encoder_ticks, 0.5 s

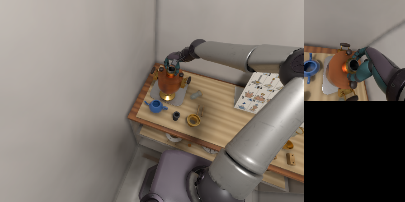R joints 14 47 50 91 -26 26 -21, 569 269 267, 0 -1 -100, 54 84 0, 56, tips 15 11 124, 24 83 126, 6 82 125, -10 40 66, -22 39 59. Torso joints 747. Base. Camera 6 178 857, 48 18 -86, 35 -94 0
2203,2582,2619,3078,1756,2343,1808,56,15,11,124,24,83,126,6,82,125,-10,40,66,-22,39,59,747,0,0,2048

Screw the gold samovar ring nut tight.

1973,2452,2324,3139,1762,2229,2162,37,17,35,121,23,71,125,6,71,123,-10,40,63,-21,39,56,747,0,0,2048
